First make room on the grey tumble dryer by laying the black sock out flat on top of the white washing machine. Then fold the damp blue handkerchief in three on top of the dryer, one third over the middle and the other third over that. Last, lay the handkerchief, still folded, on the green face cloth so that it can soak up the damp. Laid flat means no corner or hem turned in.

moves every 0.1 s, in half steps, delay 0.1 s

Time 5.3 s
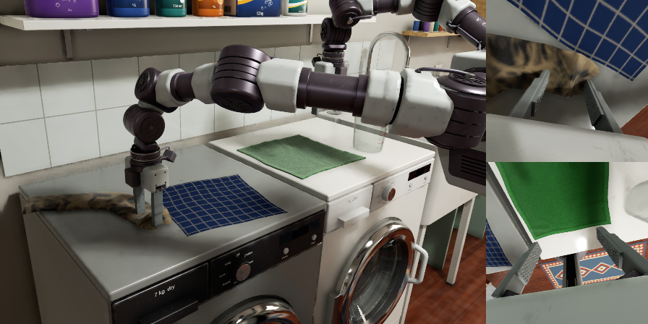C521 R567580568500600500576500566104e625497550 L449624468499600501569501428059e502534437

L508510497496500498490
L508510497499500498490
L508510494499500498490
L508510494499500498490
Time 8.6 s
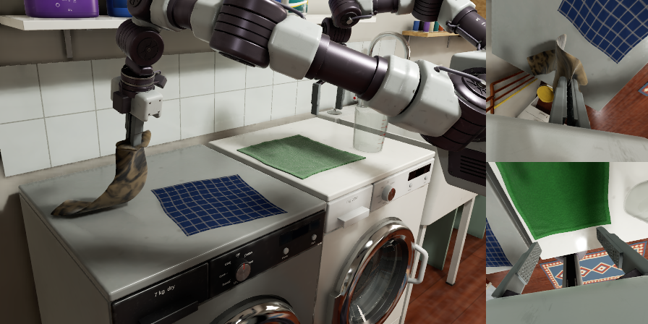C521 R567580568500600500576500566104e626497550 L443574466482596521578527444005e506507416

R510498503501498502495 L506396495515474503500e524450494
R522496506501496502500 L527416509512474499500e523454500
R537494512502494503490 L551436526509472493500e524456504
R552492521505492504500 L574454544506470485500e525456513
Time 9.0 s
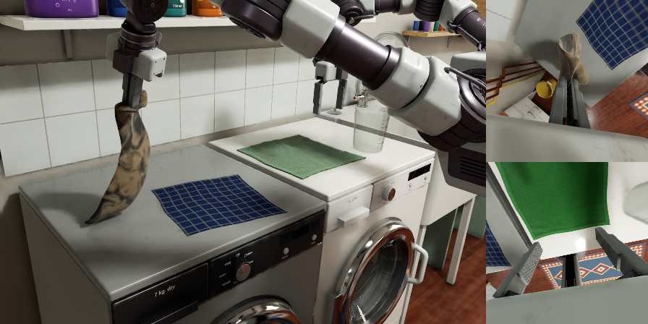C521 R570580569500600501574500567098e630496552 L445554466478594526587531462005e511496414

R560492525505490504491 L590468554504470482500e524460522
R562492525504488502500 L595476558503470480500e524464524
R562492525504488502491 L595478558504470479500e524468527
R561492523505488504500 L594476556506470478500e525468529
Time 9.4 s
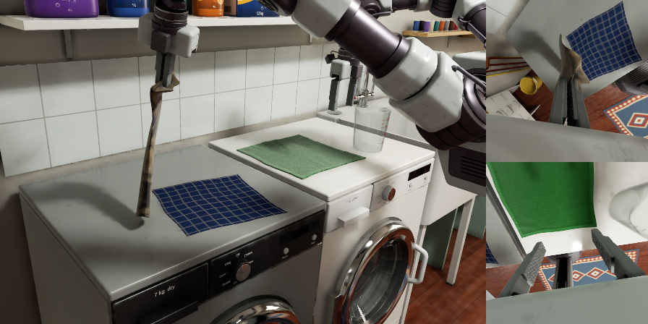C521 R581579574497600504569499573084e644493556 L463548478484596524596521483005e516488416

R561490523505488504492 L595476558506470478500e524470532
R564490524505488504500 L597474559504470479500e526470533
R562492525505488504491 L594478559504472482500e521476534
R562492525505488504500 L593484562505474484500e514486532
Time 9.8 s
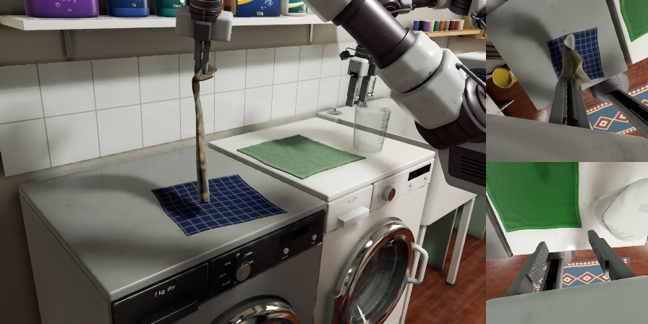C521 R592577579494600507563498578073e655492558 L480544488491597525600508502005e521483420

R560492525507490502491 L591492566505476486500e513490536
R558490523506490501500 L585500568503480490500e509494541
R558492523504488502492 L583506568502482493500e508498547
R558492523505488504500 L584508569502484493500e509502551
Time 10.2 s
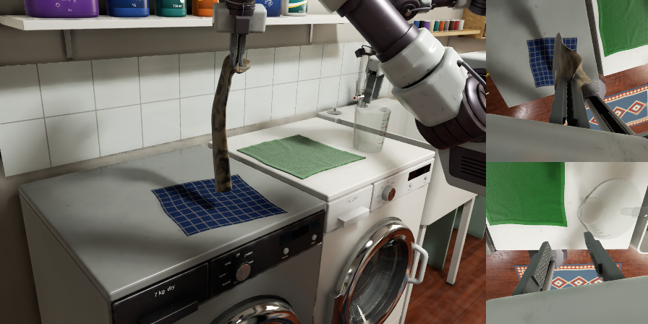C521 R606575585491599511555496583058e672492559 L501542504496597525598499521005e524479429

R560492522505490504492 L584508569504484495500e513502556
R560490522504490502500 L584508569504484495500e515502559
R558490523504488502492 L584508569504482495500e519502564
R557490522507488502500 L583508568502482493500e524504570
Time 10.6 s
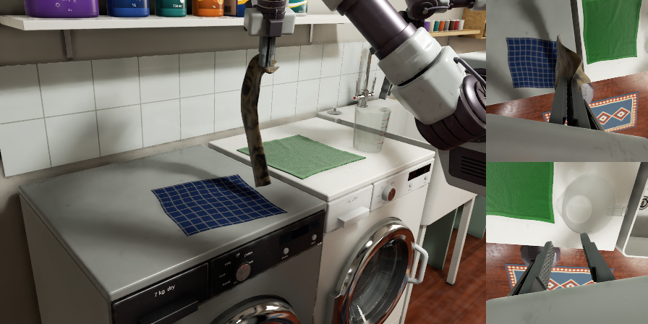C521 R619574590488598513548494587046e685494558 L519544519496596526595495532005e528479440

R556492520507490502494 L581510566502484493500e527506570
R546492517504492502500 L578518561504486495500e523510566
R533494513503494500500 L570526555504490495500e517516558
R516496505503496500500 L560538545505494494500e507524548
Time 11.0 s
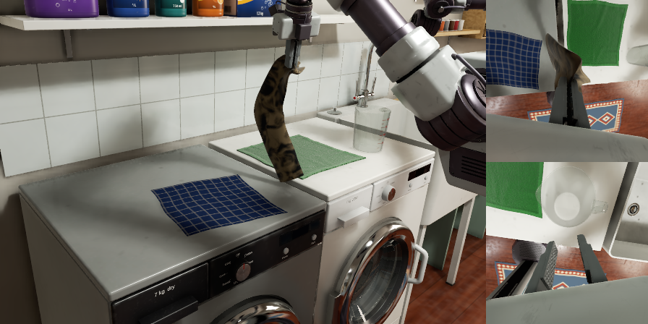C521 R629573594485598516543492590037e694496557 L534547532497596527591491541005e532480450

R504496499 L551548536504496492500e497530542
L547552532505498494500e495532539
L552552531505498494500
L556552533504498492500
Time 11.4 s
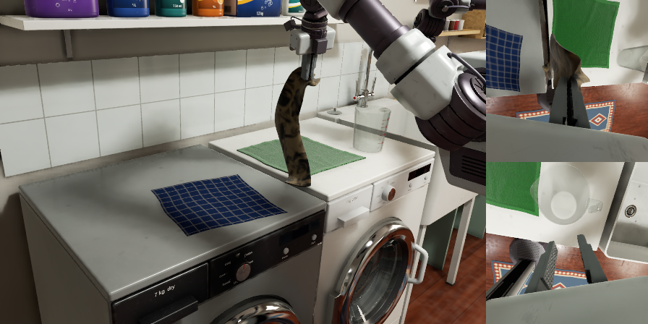C521 R631572595484597516541491591037e696497557 L547558542501596529589486544005e533487461

L558552536504498492500
L560556535504500492500
L561556533505500491500
L563554532505500491500e509542544
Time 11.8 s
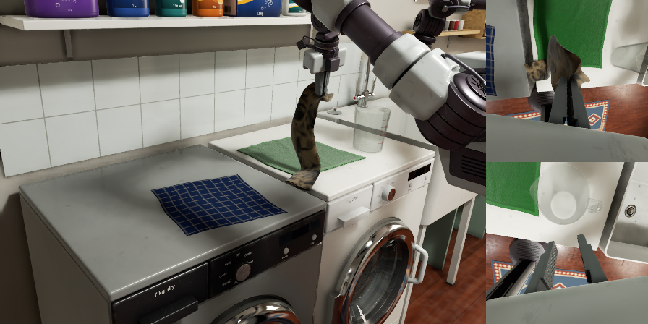C521 R631573596484597516541491591037e696497557 L560570550506595531587480544004e534495471

L564554534507500489500e514540545
L564554534505500491500
L564554534505500491500e514558547
L563554535505500491500e512570549
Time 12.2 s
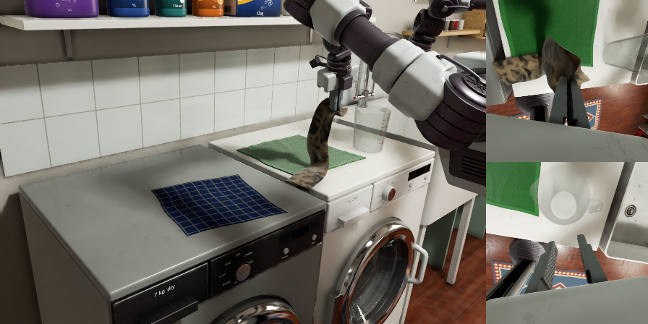C521 R631572595484597516541491591037e696497557 L572580557511593534586474544004e537501478

L561556533505500491500e517564545
R499498496 L563556532505500491500e525556542
L563554532507500492500e523568540
L564556534508500491500e526576540
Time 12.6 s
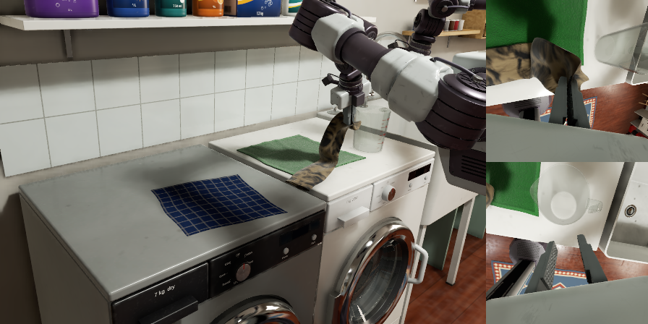C521 R631573595484597516541491591037e696497557 L587594565518591537584466543004e542518489

L563556532505502491500e529584538
L563556532505502491500e533598536
L563556532505500491500e533604530
Re494500502 L563558532505500491500e544602527
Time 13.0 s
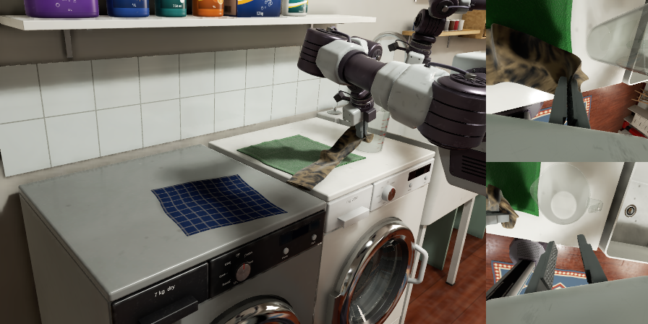C521 R631573595484597516541491591037e696497557 L601606573524589540582460541004e549536497

L564556531507502492500e553594522
L559550528505502494500e555572518
L551540526504500495500e551540514
L543532523
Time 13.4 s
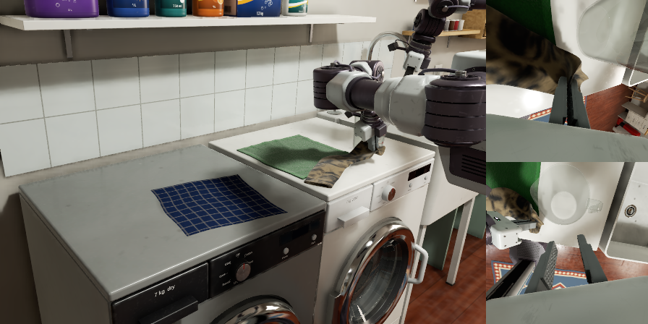C521 R631572595484597517541491591037e696496557 L612617579528586542580455539004e557549500

L535522519503500498500
L524512512
L515508506
hold
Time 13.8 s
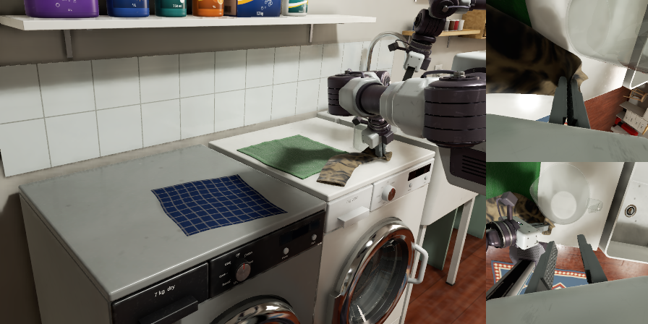C521 R631573595484597516541491591037e696497557 L620623584529586543580453539004e566553502

hold
hold
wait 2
R501496494
hold
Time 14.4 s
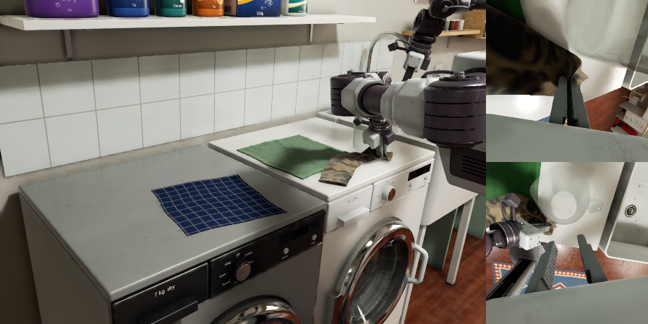C521 R631572595484597516541491591037e696497557 L620623584529585543580453539004e567553502

hold
hold
L503498498
L503494498500500500518
L505486496
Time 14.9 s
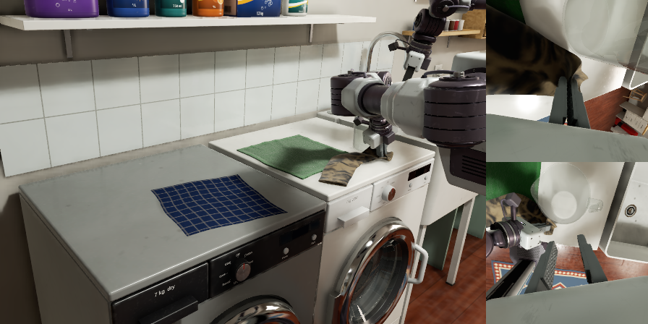C521 R631572595484597516541491591037e696497557 L620623584529586543580454539007e567553503

R500498497 L504478495502502499533
L504472495
L502472493500502500533
L500466490498504501500
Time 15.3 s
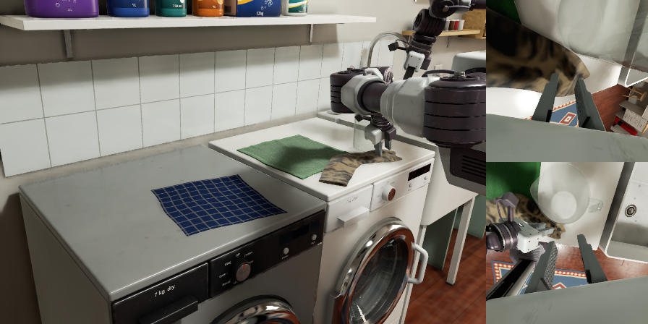C521 R631572595484597516541491591037e696497557 L621618584530585543580453538039e567550503

L493458485498510501500
L476446473498516504500
L461436462498522507500
Re497502502 L444440450496526511500e456444486
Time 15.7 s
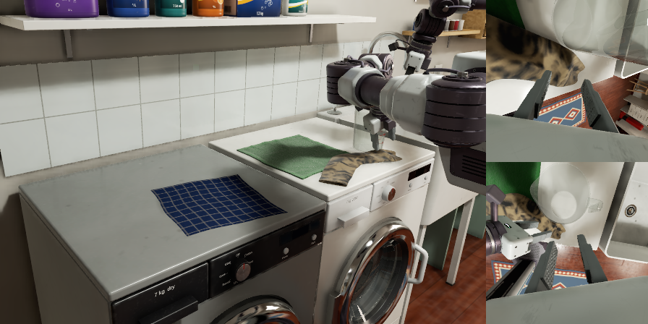C521 R631572595484597516541491591037e696497557 L617607579531587538585456529054e561543502

L433454440493528513493e457446483
L427468435492528516500e453452478
L423478430491528517490e448452472
L418482427492528519500e450440468
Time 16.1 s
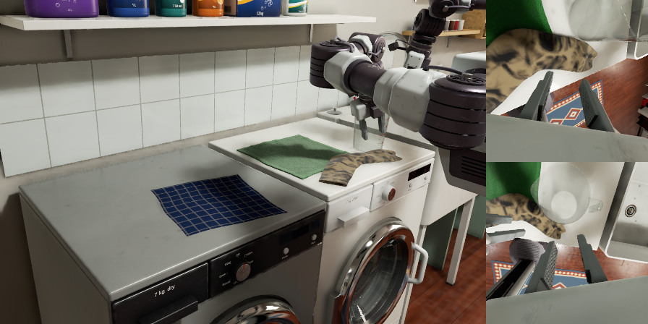C521 R631572595484597516541491591037e696497557 L602600567528592528594467513043e549532496

R499498496 L418484427492526519495e457440467
R497500492 L417486425491526517500e456448463
R489500486500498500500 L418488427491526515500e459450461
R471504466498492501500 L417494428494524512500e450458452
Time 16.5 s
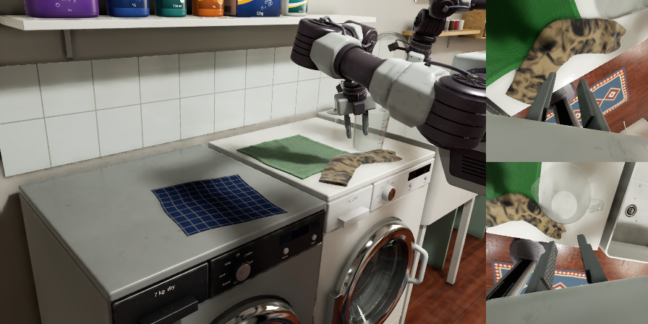C521 R630573594484597516541491591037e696497557 L585597553521596519598479496038e539521488

R454508447498488501500 L418500427497524510500
R437510432500486503500 L418506424499524506500
R428512424500484503500 L420508426502522503500
R426512421497482502500 L421510427502520503500
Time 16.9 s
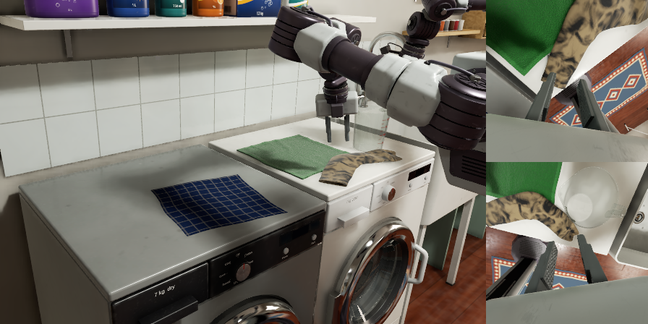C521 R620575584482597514533492594037e692496558 L570598540519597515597484481038e528518479

R426512421497480502500e444502516 L421510427502522503500
R428512419498480504500e440502514 L422510429502522503500
R428514419498482504500e435496507 L423510430502522503500
R426514418498482504500e428492502 L422510429501522504500
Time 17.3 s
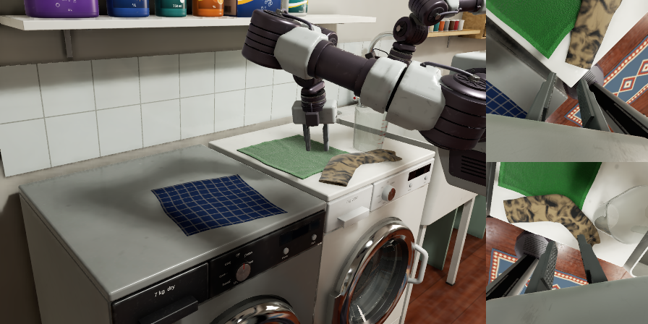C521 R604578567478597510520494598037e681495560 L553600525519597515593487466038e515519463

R428514419497482502500e424492500 L421510427502522503500
R426512421497482502500e420494498 L421510427502522503500
R426512421498482504500e420496494 L424510428502520503500
R429516421496482505500e417502491 L426510431502520503500
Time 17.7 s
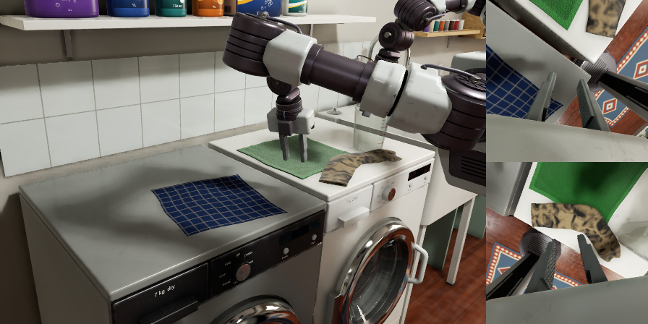C521 R588581551476597506507496600037e665493560 L536603510519597514587490451038e506520446

R429518421496482505500e415504488 L427508432502520503500
R428520424498482504500 L431508437501520504500
R432526426498482504500 L435508442501518504500
R432532426498482504500 L439506444501518502500e495500454
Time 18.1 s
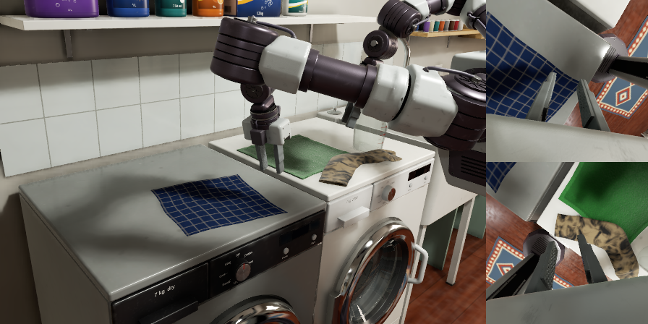C521 R571586533473596500492497600037e642494556 L519605495519597513578493438038e502522427

R434534427498482504500 L442506444501518502500e497498457
R432532426498484504500 L443506446502516503500
R435532429498484504500e419526467 L443508446502516503500
R434532427498482504500e421528463 L442506448502516503500
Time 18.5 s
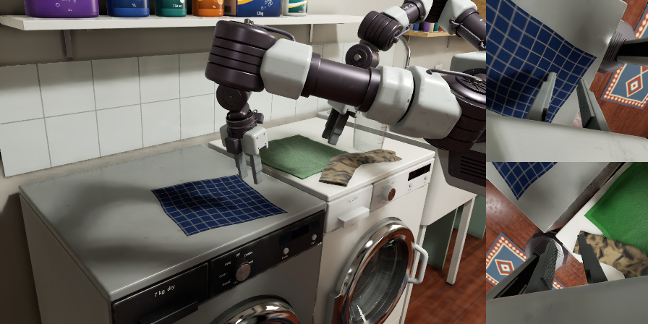C521 R558593519471596496481498598037e628497552 L507607485520597512571494429038e501522419

R435532429498482504500e424532460 L442506448501516504500
R434532427498482504500e424536458 L441506447501518504500
R435532429498484504500e429538454 L444506447502518503500
R435534426498484504500e430540448 L443506446502516503500
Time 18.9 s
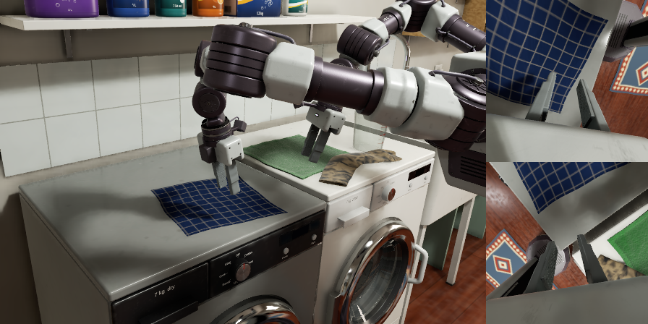C521 R541601502470595490467499595037e608505540 L492609473519598511560497420038e501523410

R435532426498484504500e436540446 L443506446502516503500
R436530431498484504500e440540442 L444506447501516504500
R440530435498484504500e446542443 L448506452500516503500
R458522452498488504500e461532457 L463504465500512503500
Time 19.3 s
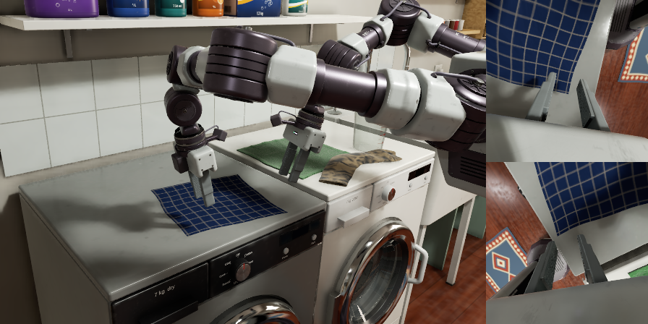C521 R527608487470594486456500590037e595513529 L480610461519598510550499413038e501524407

R475512471500492503500 L477500480501508502500
R490504487 L493498491
hold
L504498499
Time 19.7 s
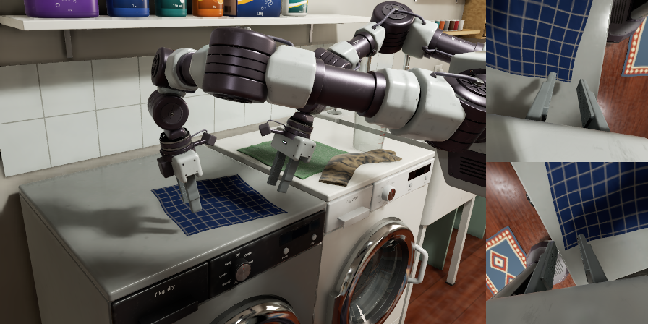C521 R523610483470594484453500588037e592515525 L476611459519598510547500412038e501523407

hold
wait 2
R504498502 L506498501
L507496499
hold
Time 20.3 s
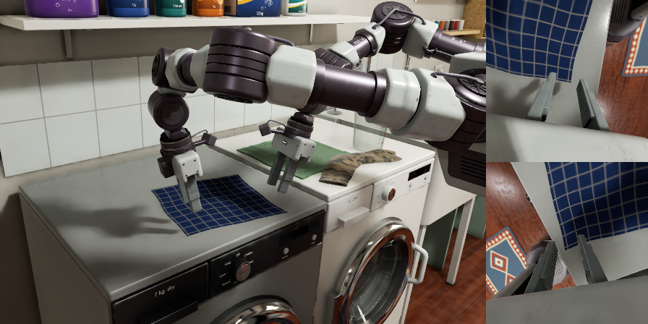C521 R523610483470594484453500588037e592515525 L477611459519598510547500412038e501524407

hold
hold
R504512502 L503512500
R504528502 L502528503
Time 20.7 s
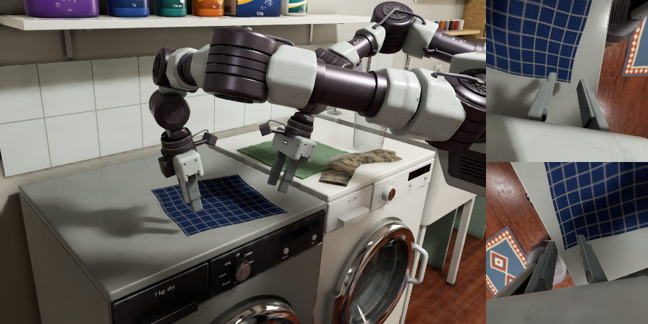C521 R523610483470594484453500588037e592515525 L477611459519598510547500412038e501523407

R502548503 L501548504
R500560503 L501560504500500503500
R501556502 L502556503
R501540502 L504538502
